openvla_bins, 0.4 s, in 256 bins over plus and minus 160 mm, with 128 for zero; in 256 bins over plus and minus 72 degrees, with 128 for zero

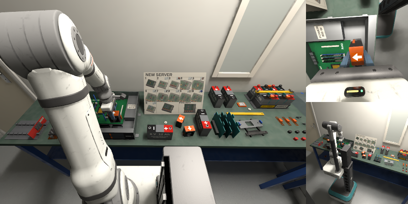R -227 72 736, 5 70 71, 2 71 -70, 37. Base. Head -90 46. Camera 737, 0 -70 -72

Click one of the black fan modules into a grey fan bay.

121 159 159 129 130 130 60 128 128 128 128 128
